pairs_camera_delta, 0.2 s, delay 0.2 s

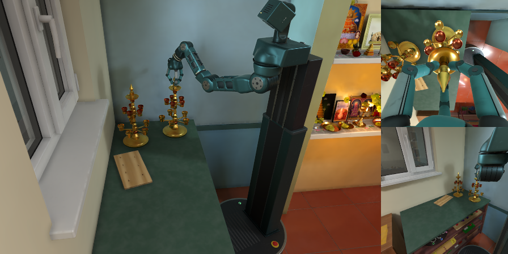R -96 -281 1727, -3 86 51, 93 21 -29, 22, tips 0 -21 152, 16 9 152, -17 10 152. Base. Camera 1019, 3 -86 -51

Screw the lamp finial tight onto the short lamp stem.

position x=+0 y=-1 z=+0 rotation rx=-0.3 ry=+5.7 rz=+3.4 grip=+7 thumb thumb_x=+0 thumb_y=-4 thumb_z=+0 index index_x=+4 index_y=+2 index_z=+0 middle middle_x=-4 middle_y=+3 middle_z=+0 | base forward=+0 left=+0 turn_left=+0.0
